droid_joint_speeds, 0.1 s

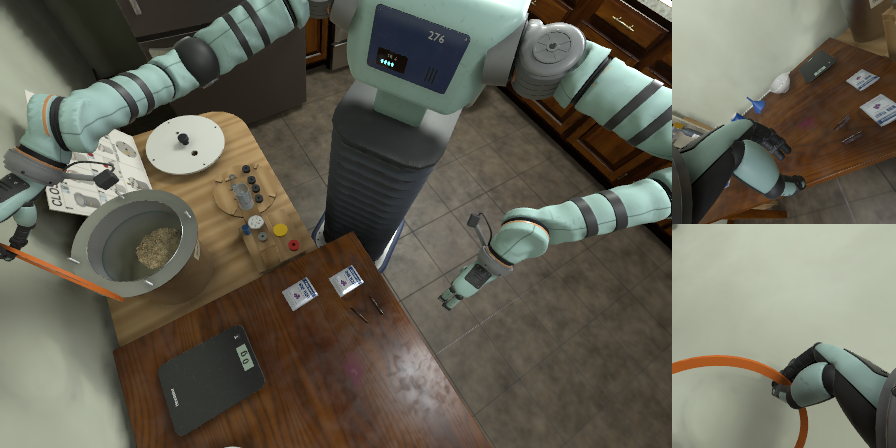R joints 57 43 -17 60 45 -46 29, 739 -374 424, 57 -3 -82, 82 -5 57, 0, tips 12 37 103, 17 44 105, 4 42 104. L joints 62 87 -87 126 49 -45 78, 411 289 223, 0 0 -100, -97 26 0, 32, tips 13 -17 104, 17 -61 105, 3 -62 105. Torso joints 354. Base. Camera 686 90 868, -42 -13 -90, -44 90 7

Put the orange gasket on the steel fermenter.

[-0.04, 0.01, 0.02, 0.08, -0.02, -0.04, 0.05, 1.00, 0.000, 0.000, 0.000, 0.000, 0.000, 0.000, 0.000, 0.000, 0.000, 0.00, 0.00, 0.00, 0.00, 0.00, 0.00, 0.00, 0.59, 0.000, 0.000, 0.000, 0.000, 0.000, 0.000, 0.000, 0.000, 0.000, 0.000, 0.000, 0.000, 0.00]
